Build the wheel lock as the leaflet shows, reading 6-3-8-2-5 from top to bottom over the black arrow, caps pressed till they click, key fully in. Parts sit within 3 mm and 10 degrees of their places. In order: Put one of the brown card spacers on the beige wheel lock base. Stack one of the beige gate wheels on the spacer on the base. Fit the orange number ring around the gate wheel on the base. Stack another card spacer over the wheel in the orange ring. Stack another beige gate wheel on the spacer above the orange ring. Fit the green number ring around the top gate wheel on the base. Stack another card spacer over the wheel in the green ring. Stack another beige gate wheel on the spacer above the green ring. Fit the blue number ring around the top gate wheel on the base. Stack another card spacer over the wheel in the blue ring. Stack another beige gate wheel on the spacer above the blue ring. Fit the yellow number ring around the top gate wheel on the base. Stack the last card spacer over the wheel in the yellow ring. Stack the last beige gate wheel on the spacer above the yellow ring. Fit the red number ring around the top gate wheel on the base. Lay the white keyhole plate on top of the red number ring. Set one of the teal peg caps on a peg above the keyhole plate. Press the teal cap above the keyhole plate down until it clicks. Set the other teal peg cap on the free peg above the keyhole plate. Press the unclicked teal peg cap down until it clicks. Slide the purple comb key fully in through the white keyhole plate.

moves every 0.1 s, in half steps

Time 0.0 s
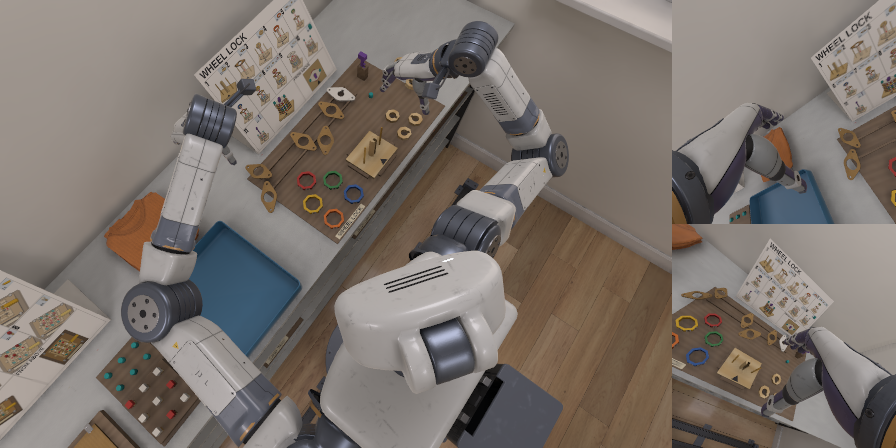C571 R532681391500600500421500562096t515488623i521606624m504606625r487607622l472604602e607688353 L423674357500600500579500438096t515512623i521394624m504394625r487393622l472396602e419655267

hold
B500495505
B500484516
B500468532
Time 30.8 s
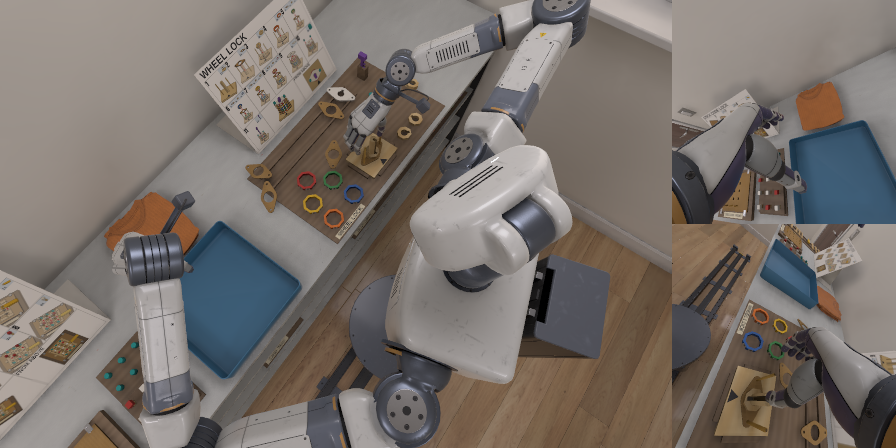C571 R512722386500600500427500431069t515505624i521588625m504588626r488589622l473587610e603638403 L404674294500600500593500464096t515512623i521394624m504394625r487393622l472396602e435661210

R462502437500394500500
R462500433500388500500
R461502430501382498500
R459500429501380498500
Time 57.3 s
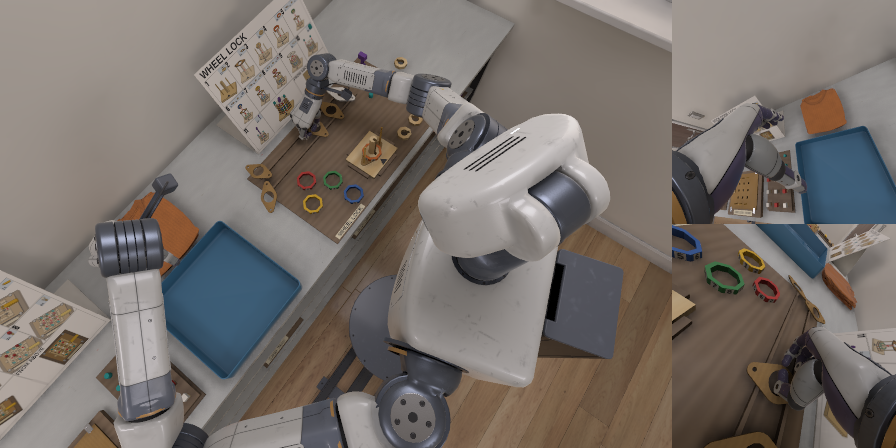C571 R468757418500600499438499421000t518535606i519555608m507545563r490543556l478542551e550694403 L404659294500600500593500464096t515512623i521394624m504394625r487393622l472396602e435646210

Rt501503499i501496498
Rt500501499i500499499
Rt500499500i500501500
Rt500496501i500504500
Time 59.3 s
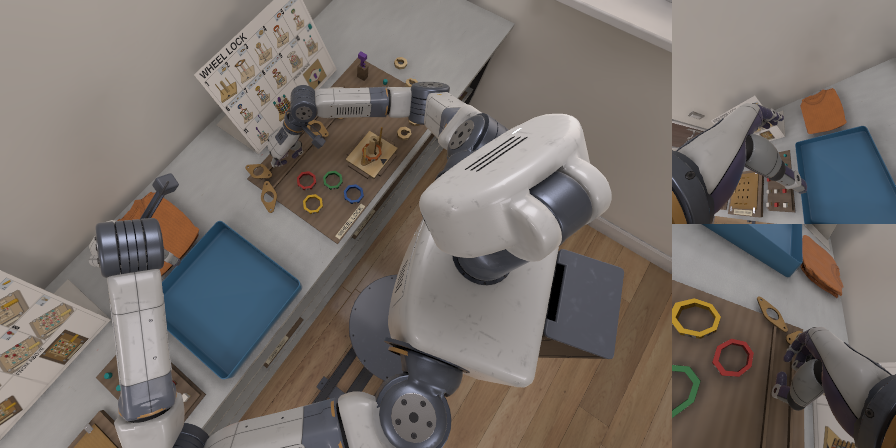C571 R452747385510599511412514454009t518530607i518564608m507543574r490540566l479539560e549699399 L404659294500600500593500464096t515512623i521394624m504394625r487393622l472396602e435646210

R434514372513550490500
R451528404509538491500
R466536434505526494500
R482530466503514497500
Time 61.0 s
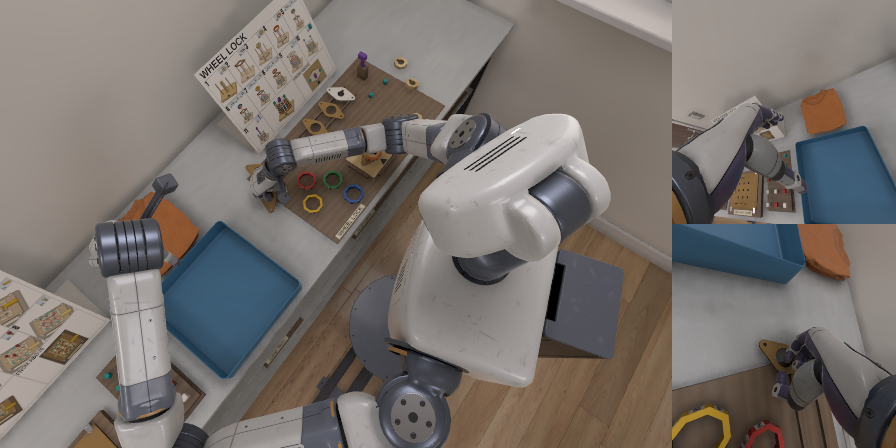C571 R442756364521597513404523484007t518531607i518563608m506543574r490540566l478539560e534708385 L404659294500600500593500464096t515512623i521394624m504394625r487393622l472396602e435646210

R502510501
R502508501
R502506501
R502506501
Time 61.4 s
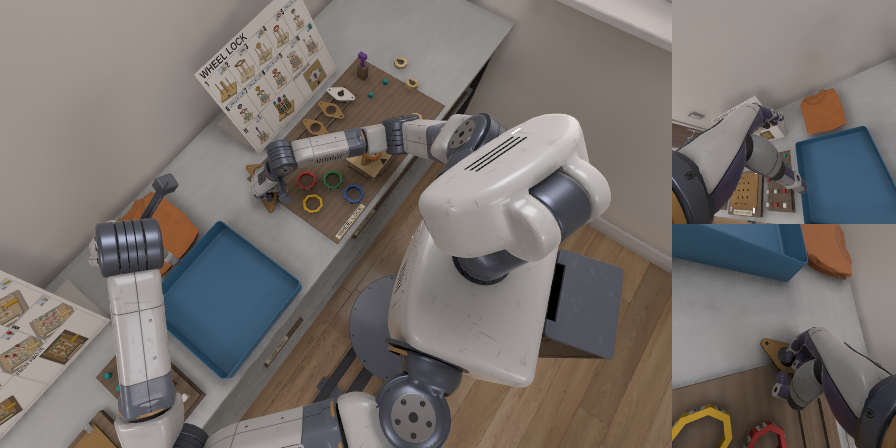C571 R442757364521597513404523484007t518531607i518563608m506543574r490540566l478539560e534709384 L404659294500600500593500464096t515512623i521394624m504394625r487393622l472396602e435646210

R502506501
R502506501
hold
hold
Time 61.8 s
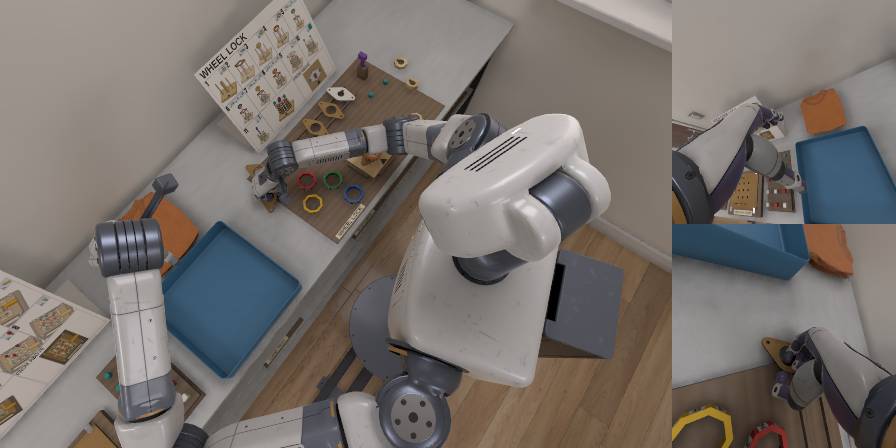C571 R443758364521597513404523484007t518531607i518563608m506543574r490540566l478539560e535709384 L404659294500600500593500464096t515512623i521394624m504394625r487393622l472396602e435646210

hold
Rt500505500i501495500
hold
Ri500495500
Ri500495500
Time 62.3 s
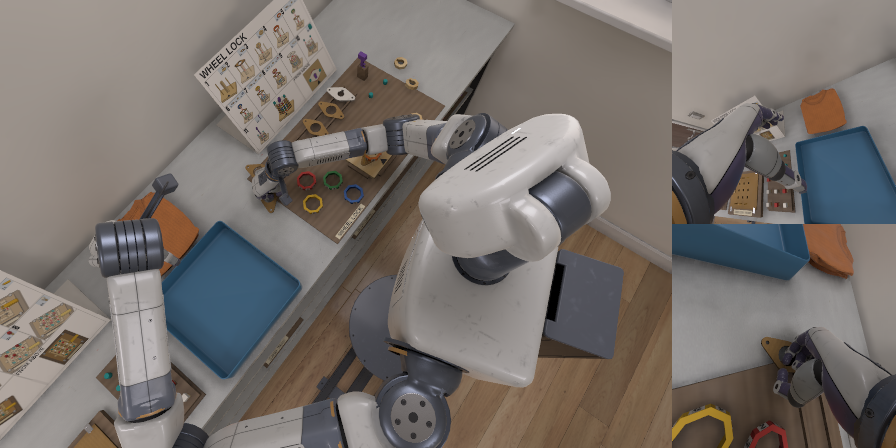C571 R443758364521597513404523484000t518536607i519558608m506543574r490540566l478539560e535709384 L404659294500600500593500464096t515512623i521394624m504394625r487393622l472396602e435646210

Ri500495500
Rt500501500i501495500
Rt500503499i501496499
hold
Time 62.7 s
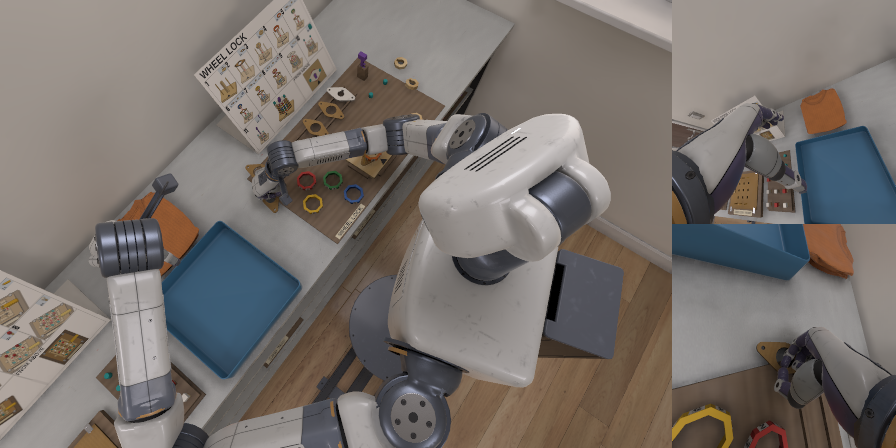C571 R443758364521597513404523484000t518538606i520552608m506543574r490540566l478539560e535709384 L404659294500600500593500464096t515512623i521394624m504394625r487393622l472396602e435646210

Rt500504500
Rt500504500
Rt500504500
Rt500501499i500498499r500500499
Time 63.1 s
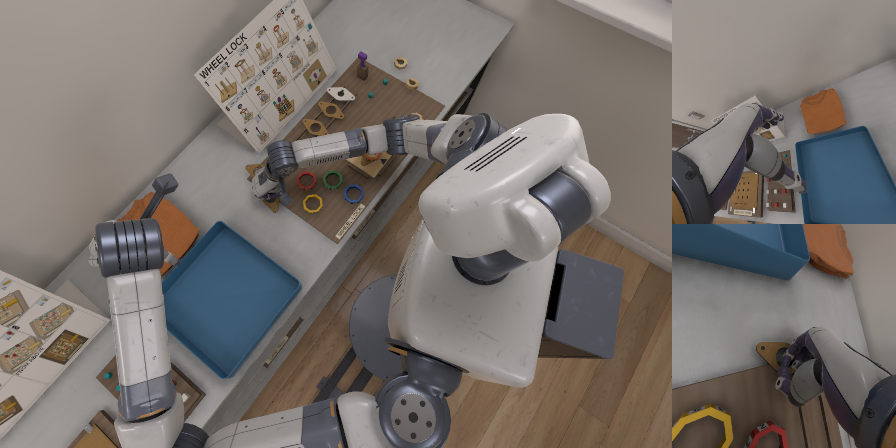C571 R443758364521597513404523484000t518541607i519552608m506543574r490540566l478539560e535709384 L404659294500600500593500464096t515512623i521394624m504394625r487393622l472396602e435646210

Rt500503497i500495497m500500497r500500497l501500498
Rt501504497i501494497
Rm500500497r500500497l501501497
R500498500t500502499i500498499m500500498l501500498
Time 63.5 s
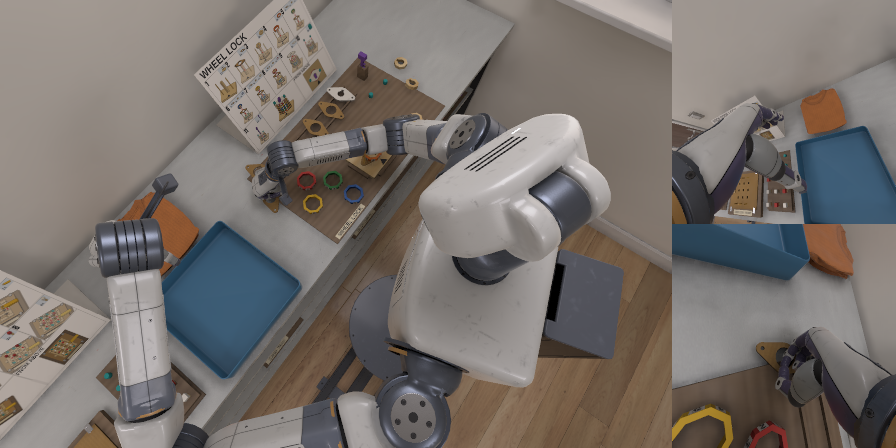C571 R443758364521597513404523484000t518540606i520551607m506543571r490540563l479540557e535709384 L404659294500600500593500464096t515512623i521394624m504394625r487393622l472396602e435646210

R498484499t500499500i500501500
R499470497502500501500t500494501i499507500m500500502r500500502l500500502
R495470496t500492500i499511500r500501503l500500503
R495482496502500501500t500492501i498510500r500501503
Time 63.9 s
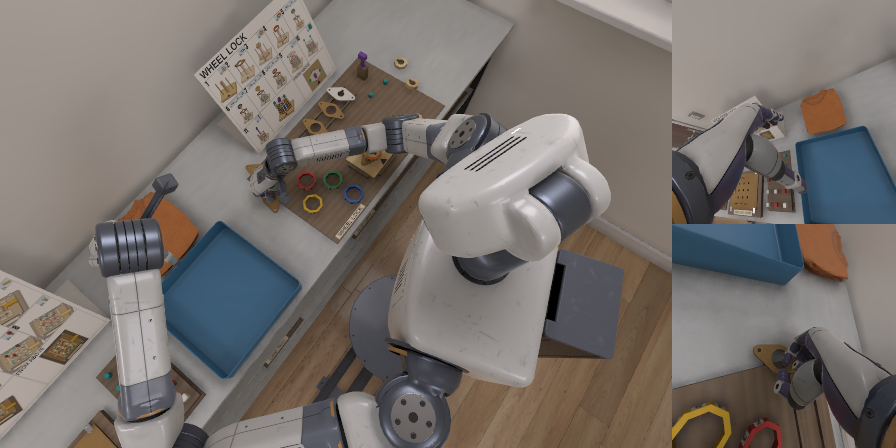C571 R442754364521597514404523484003t518534606i519559607m506543572r490540565l479539558e534708385 L404659294500600500593500464096t515512623i521394624m504394625r487393622l472396602e435646210

R495494496t500496500m500500502l500500502
hold
hold
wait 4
R505500498501506507500
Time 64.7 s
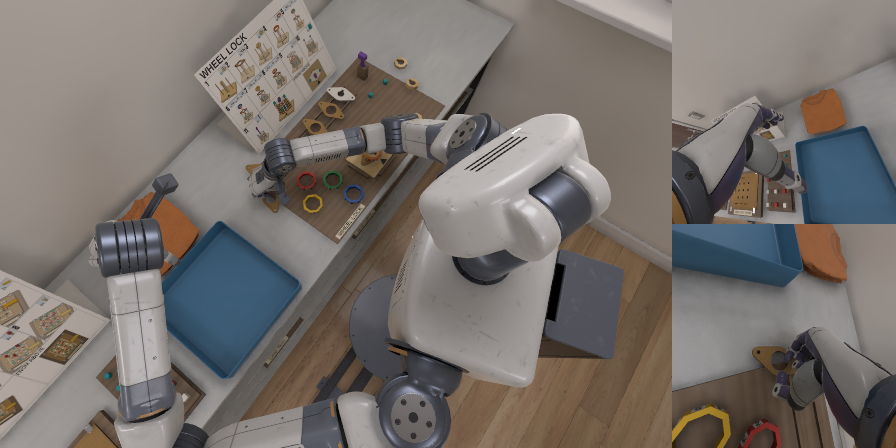C571 R442754364521597514404523484007t518531607i518563608m507543574r490541566l479539560e533708385 L404659294500600500593500464096t515512623i521394624m504394625r487393622l472396602e435646210

R509500495500512515500
R513504495500516520500
R513506495501516518500
R510506498501512512500
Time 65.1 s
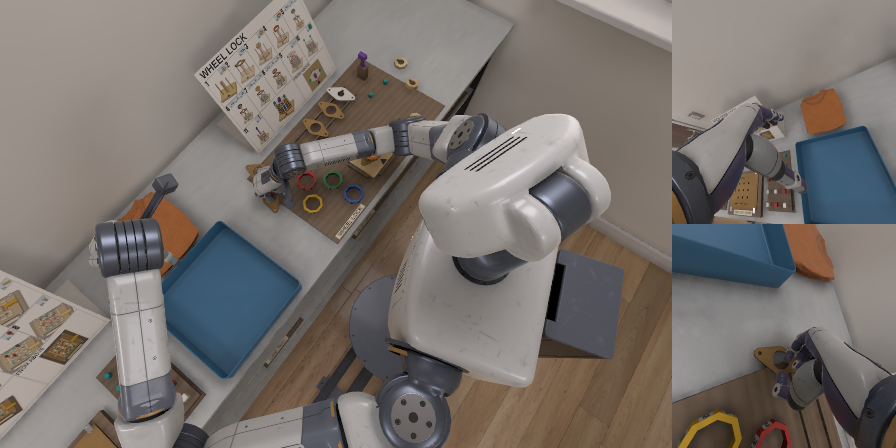C571 R443754363512598513401513493007t518531607i518563608m507543574r490541566l479539560e540711384 L404659294500600500593500464096t515512623i521394624m504394625r487393622l472396602e435646210

hold
hold
hold
hold
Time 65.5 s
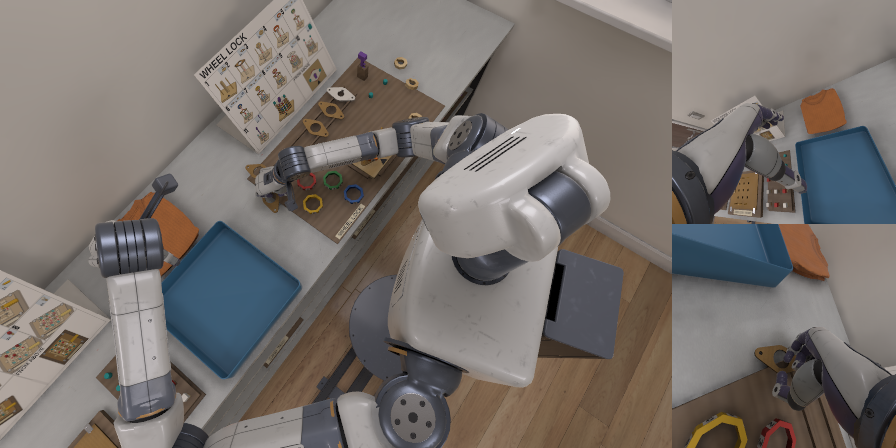C571 R444754363510599513401511495007t518531607i518563608m507543574r490541566l479539560e541711384 L404659294500600500593500464096t515512623i521394624m504394625r487393622l472396602e435646210

R501500498
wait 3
R500502500
R500506500
R502510501499500502500
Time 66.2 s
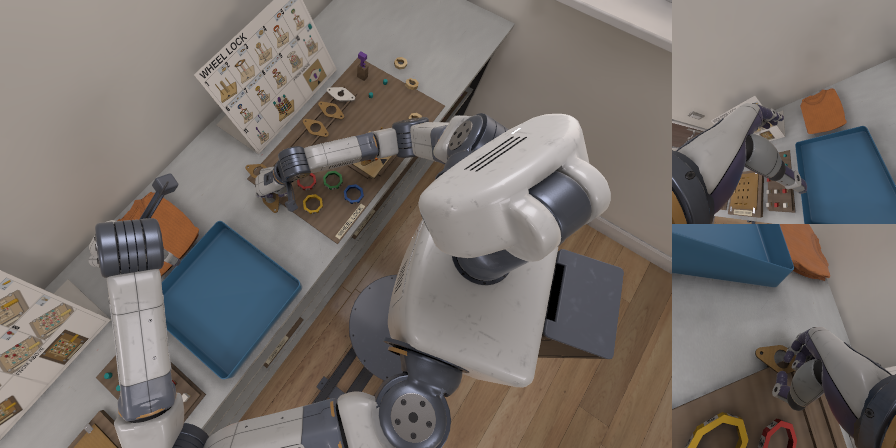C571 R444755362510599513401511495007t518531607i518563608m507543574r490541566l479539560e541712384 L404659294500600500593500464096t515512623i521394624m504394625r487393622l472396602e435646210

R502512501
R501512503
R499510502
R499510502
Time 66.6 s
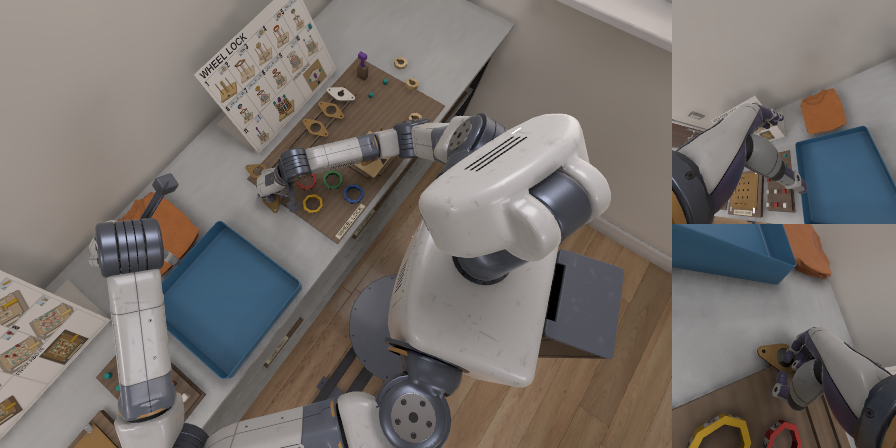C571 R444757363509599513401510495007t518531607i518563608m507543574r490541566l479539560e542712383 L404659294500600500593500464096t515512623i521394624m504394625r487393622l472396602e435646210

R500510500
R502510501
R502508501
R501506503
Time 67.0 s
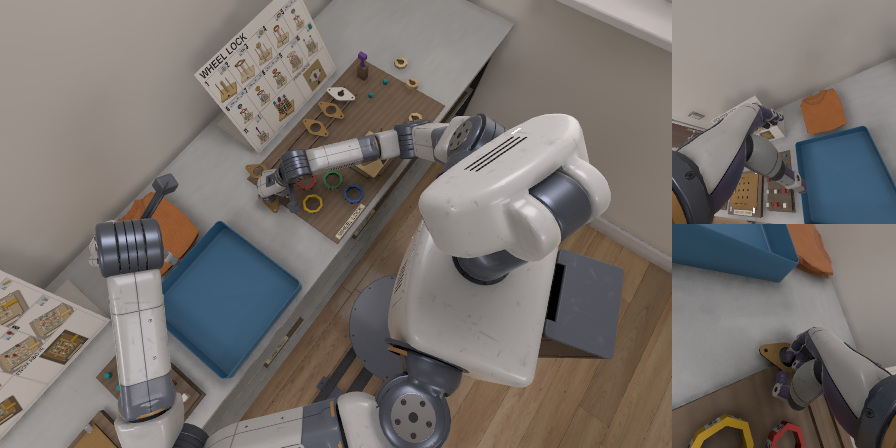C571 R444759363509599513401510495007t518531607i518563608m507543574r490541566l479539560e542712383 L404659294500600500593500464096t515512623i521394624m504394625r487393622l472396602e435646210

R501506503
hold
hold
R500500500i500500501
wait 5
Rt500505500i500496500
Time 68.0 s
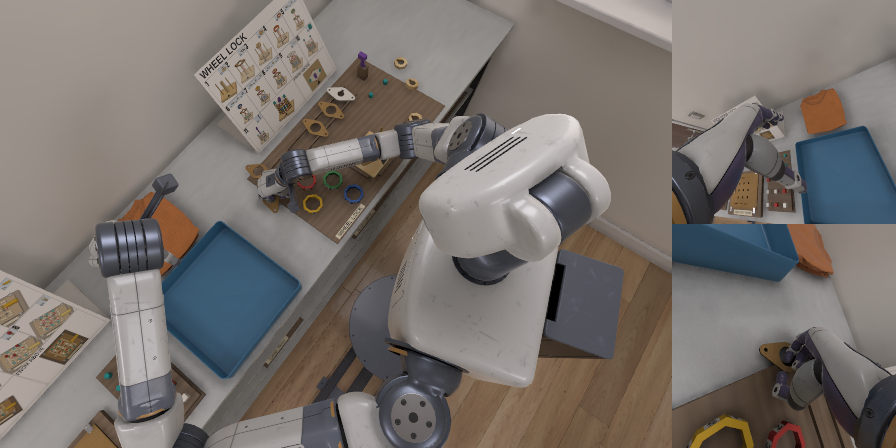C571 R444759363509599513401510495007t518531607i518563608m507543574r490541566l479539560e543712383 L404659294500600500593500464096t515512623i521394624m504394625r487393622l472396602e435646210

hold
Ri501496500
Ri500496500
Rt500501500i500496501
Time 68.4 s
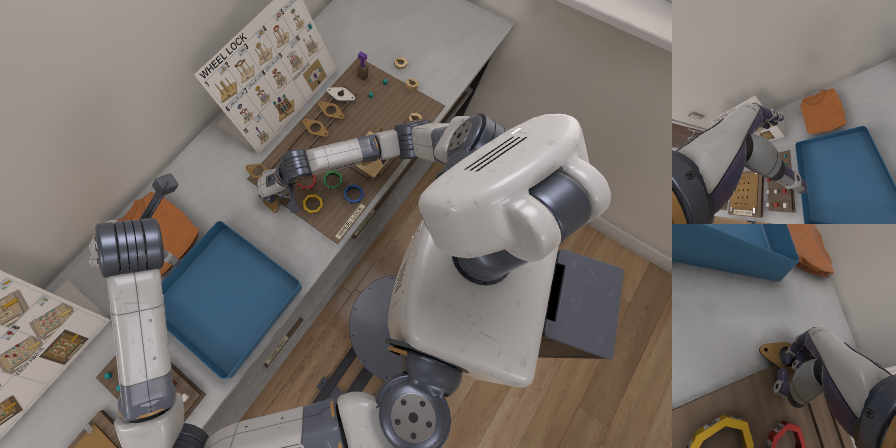C571 R444759363509599513401510495000t518536607i518558608m507543574r490541566l479539560e543712383 L404659294500600500593500464096t515512623i521394624m504394625r487393622l472396602e435646210

Rt500498500i500496501
Rt500496500i501496500
Rt500500499i500499499l500500499
Rt501506498i501496498m500500497r500500497l500500497
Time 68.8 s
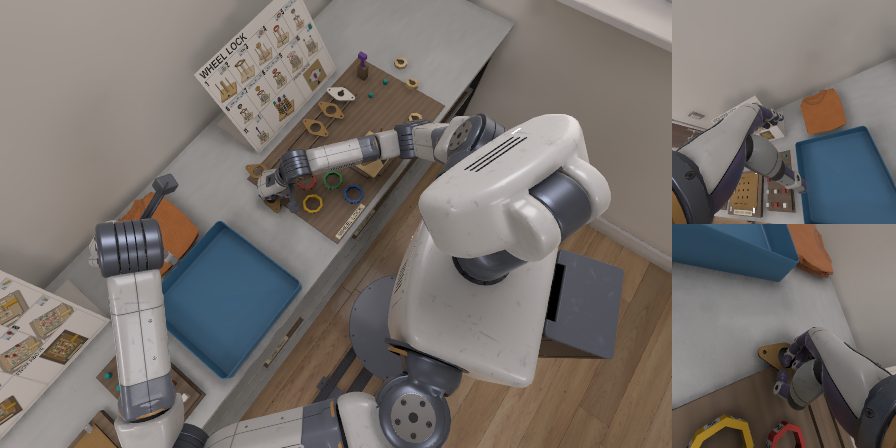C571 R444759363509599513401510495000t518534607i519555607m507543574r490541566l479539559e542712383 L404659294500600500593500464096t515512623i521394624m504394625r487393622l472396602e435646210

hold
Ri501496498m500500497r500500497l501500497
Rt500505497m500500497r500500497l501501498
Rm500500497l501501498
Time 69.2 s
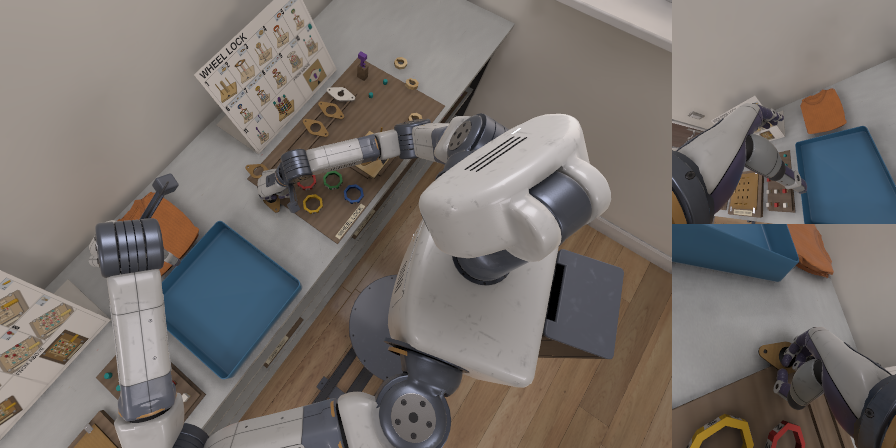C571 R444759363509599513401510495000t518535607i519555608m507544570r491541561l479540556e543712383 L404659294500600500593500464096t515512623i521394624m504394625r487393622l472396602e435646210

Ri500496498m500500497r499500497l500500498
hold
R500500500m500500497r500500497l500500498
R500496500
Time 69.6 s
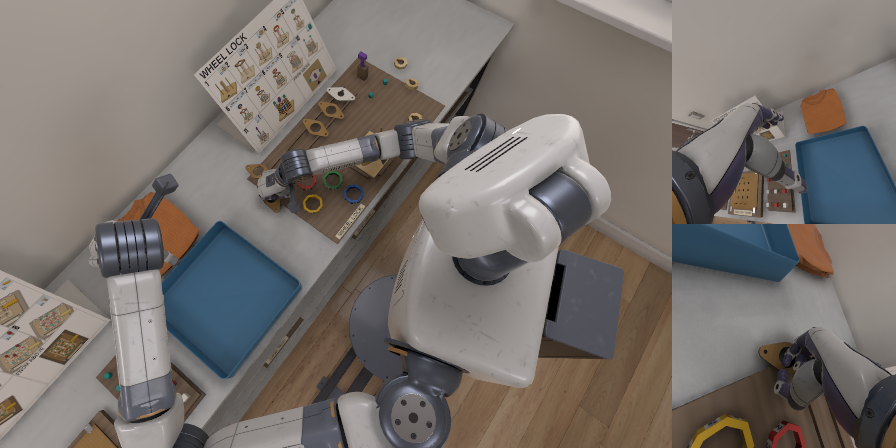C571 R444759363509599513401510495000t517535607i519555608m507544566r490540559l479540553e543712383 L404659294500600500593500464096t515512623i521394624m504394625r487393622l472396602e435646210

R500490500m500500497r500501498l500501498
R503474508498496499500
R506460520497490501500
R517456556494476504500m500501499r500501499l500501499
